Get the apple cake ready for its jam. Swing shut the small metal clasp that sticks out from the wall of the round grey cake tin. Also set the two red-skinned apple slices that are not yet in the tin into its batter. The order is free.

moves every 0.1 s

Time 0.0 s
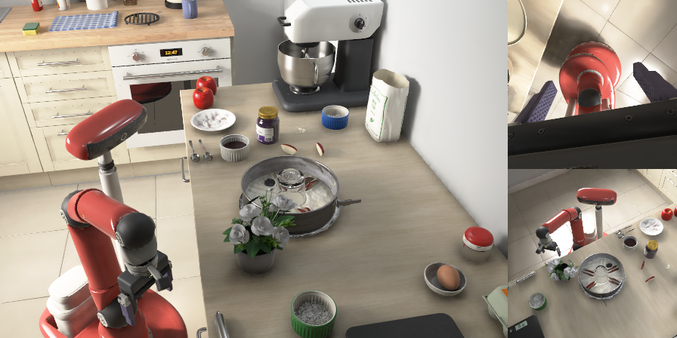C535 R435724435500600500442500418110e382700494

hold
R499498500
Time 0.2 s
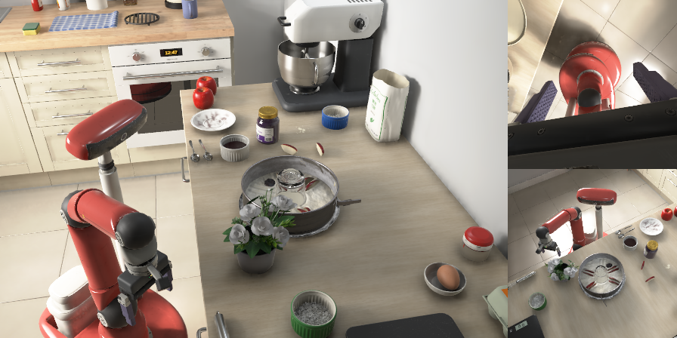C535 R435724435500600500442500418110e382700494

R499492500e500492500
R500484500e500483500
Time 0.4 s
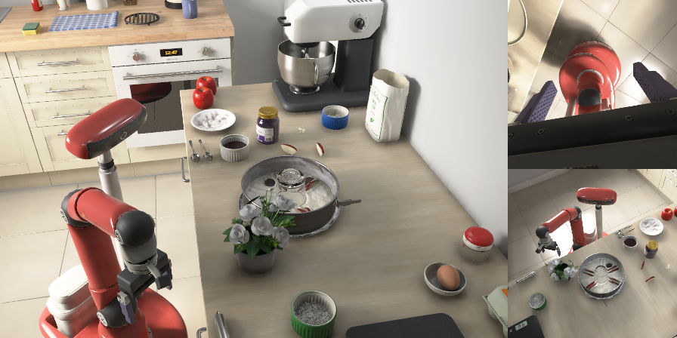C535 R435722435500600500442500418110e382699494

R500477499e500477500
R499473499e502477499
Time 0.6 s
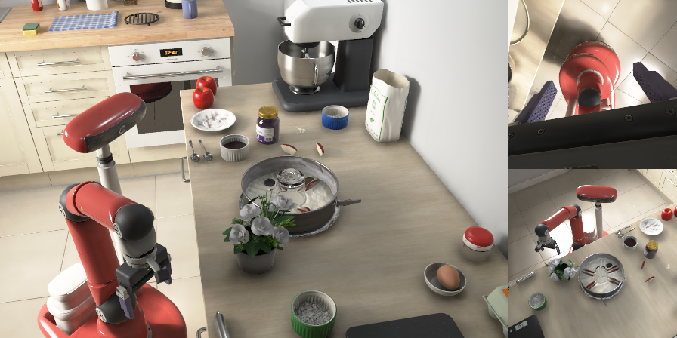C535 R435717435500600500442500418110e382694494

R499472499e502478499
R500476500e501478499
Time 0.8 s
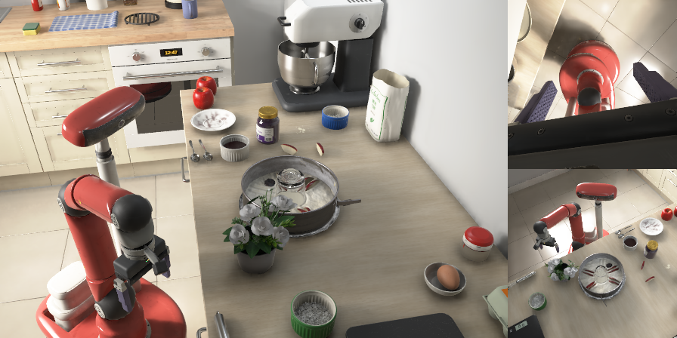C535 R435711435500600500442500418110e383690494

R500478500e500478500
R499478500e499478500
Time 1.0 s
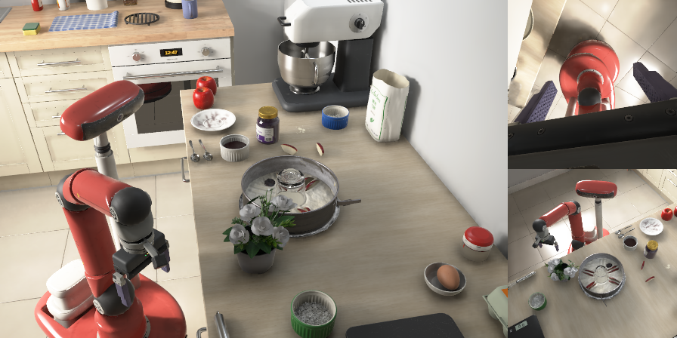C535 R435707435500600500442500418110e383685494

R499478500e499478500
R499478499e500478500
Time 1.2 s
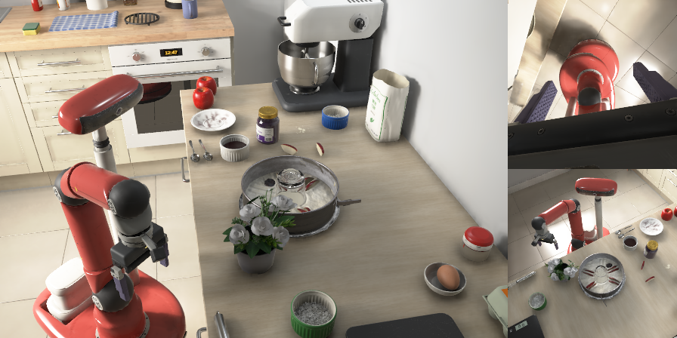C535 R435702435500600500442500418110e383681494

R500479499e500478500
R500484499e498478502
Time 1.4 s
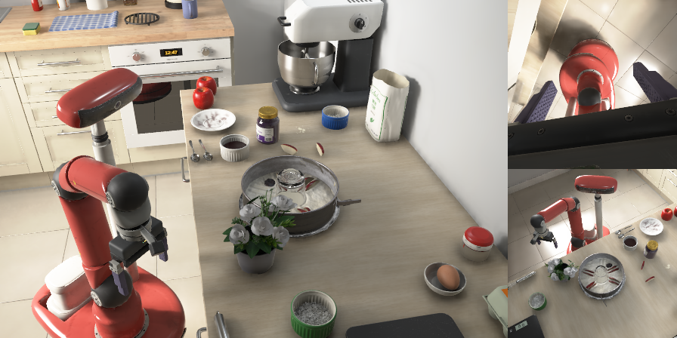C535 R435698435500600500442500418110e383676494

R499491500e498485502
R499497500
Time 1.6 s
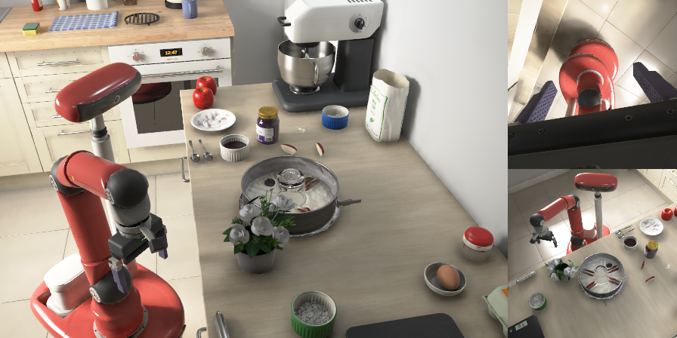C535 R435697435500600500442500418110e382672494

hold
hold
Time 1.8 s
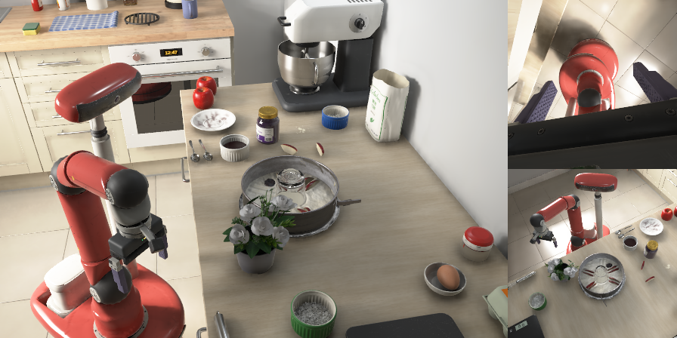C535 R435697435500600500442500418110e382672494

hold
R503494508501505497500
R507488517502511495500
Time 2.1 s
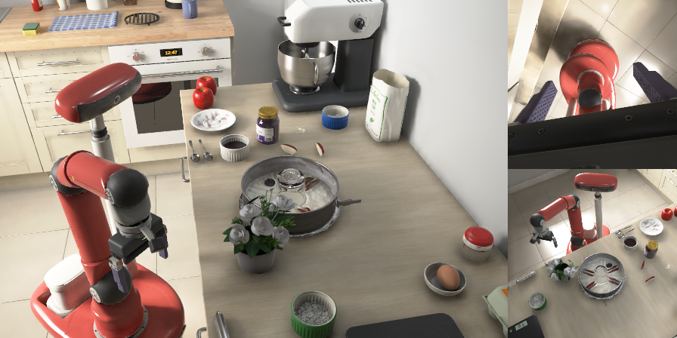C535 R435697435500600500442500419110e382673495

R513481528503518492500
R518476535504523490500
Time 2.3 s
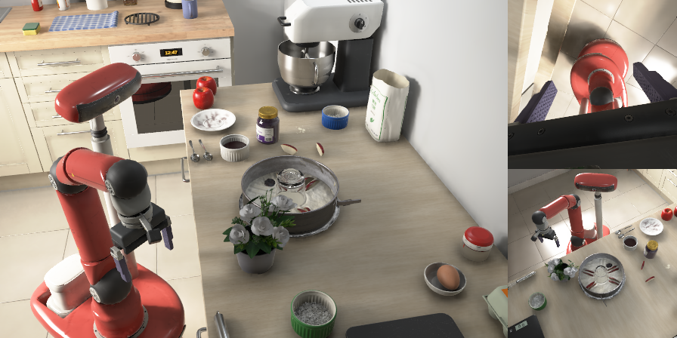C535 R438693441506600502431506427110e381673496

R523473540506527488500
R527473541509529487500
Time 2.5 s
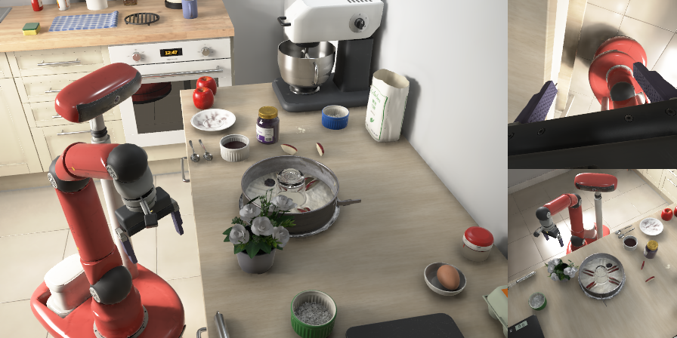C535 R443687449515599503420514442110e379673499

R530474540511530487500
R532475538513529488500
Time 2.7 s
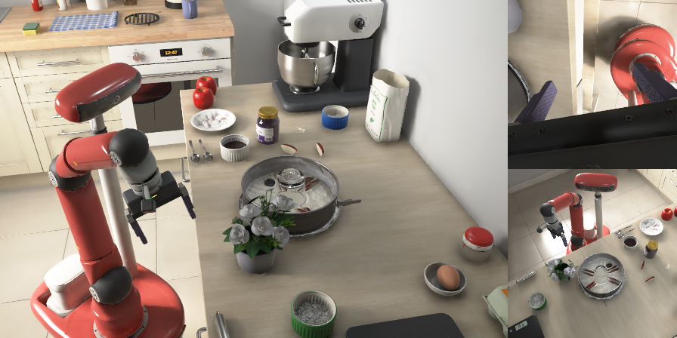C535 R449682458525597506411525462110e379673500

R534477536514529489500
R535478534516529489500
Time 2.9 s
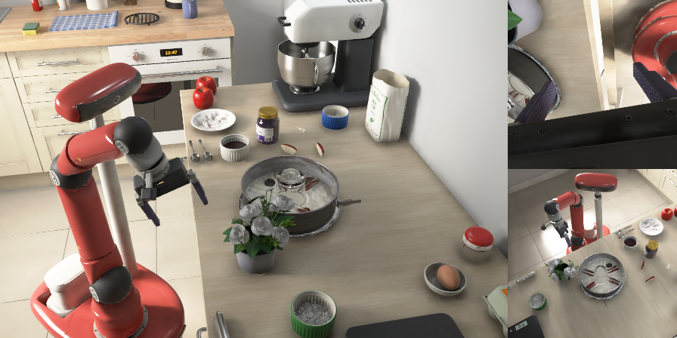C535 R456677465534594509408535483110e380673501

R537479532517528489500
R539480531519527490500
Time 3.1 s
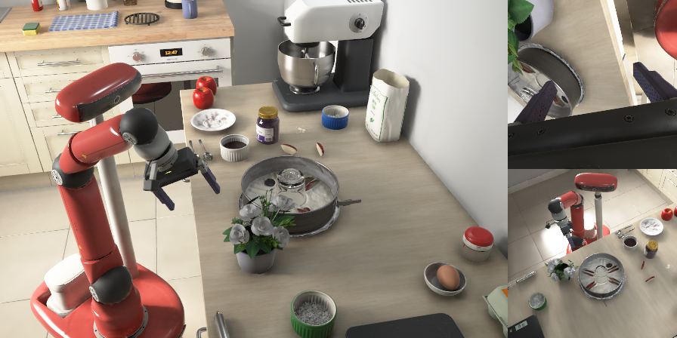C535 R461674470540591511409541500110e380673502

R541482529520526491500
R542483527521526491500
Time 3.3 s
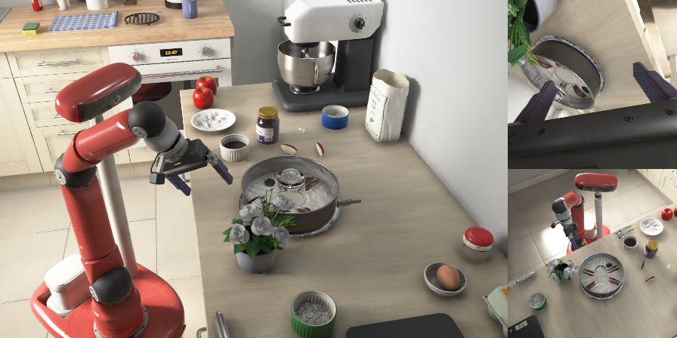C535 R472669478550585515415545528110e382673502

R543484525522526492500
R544485524522525493500
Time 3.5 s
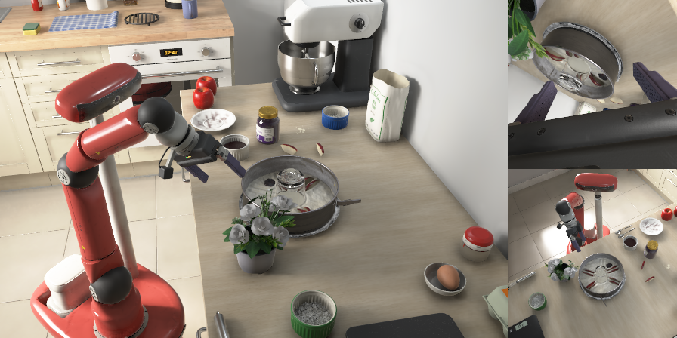C535 R480666484558580517425544550110e384673502

R544487523523524493500
R543488521523522493500
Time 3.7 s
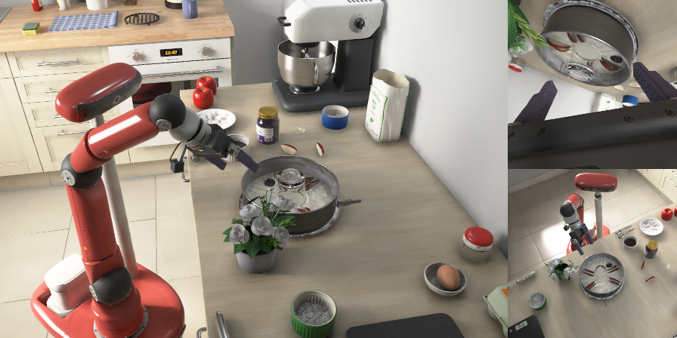C535 R490663489564574519437537568110e387673500

R539489517521519494500
R534491514518516496500
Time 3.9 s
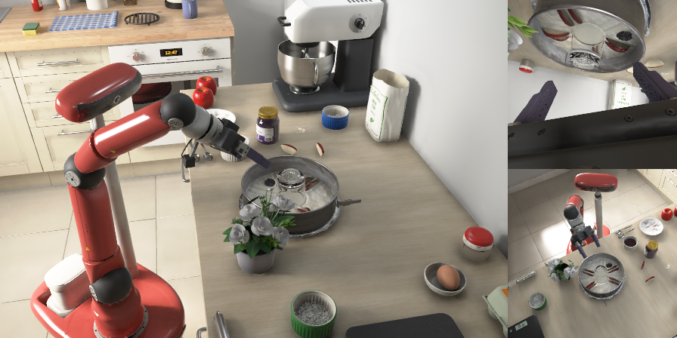C535 R498661493570568521449528581110e389672499

R525493509514512497500
R517495506510508497500
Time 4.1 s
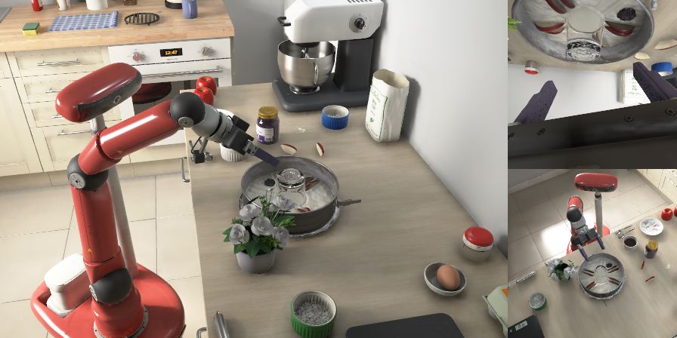C535 R504660496573565521457519588110e391672497

R508497502505504498500
hold
